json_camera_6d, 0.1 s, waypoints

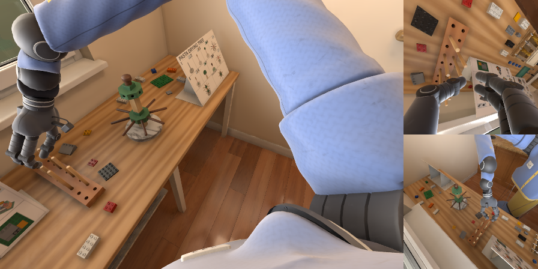R -496 67 536, -41 80 43, -5 45 -89, 18, tips 0 -21 177, 15 19 178, -15 19 178. Base. Camera 689, 0 -65 -76
{"arm": {"position": [-0.496, 0.067, 0.536], "rotation": [0.909, 0.390, 0.143, -0.053, 0.451, -0.891], "gripper": 0.018, "thumb": [0.000, -0.021, 0.177], "index": [0.015, 0.019, 0.178], "middle": [-0.015, 0.019, 0.178]}, "base": [0.000, 0.000, 0.000]}

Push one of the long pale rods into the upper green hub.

{"arm": {"position": [-0.501, 0.094, 0.554], "rotation": [0.903, 0.393, 0.175, -0.025, 0.453, -0.891], "gripper": 0.018, "thumb": [0.000, -0.021, 0.177], "index": [0.015, 0.019, 0.178], "middle": [-0.015, 0.019, 0.178]}, "base": [0.001, -0.001, 0.000]}
